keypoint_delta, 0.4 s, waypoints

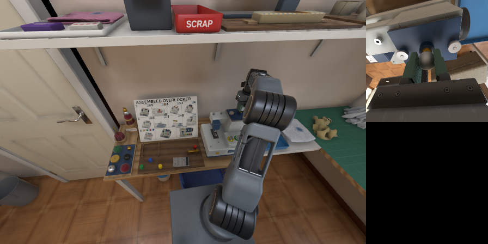R 348 467 552, 1 100 -1, 99 0 11, 26. Base. Camera 749, 0 73 68, 100 0 0

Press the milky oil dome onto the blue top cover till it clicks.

R500509499526499503474500497 B500500500
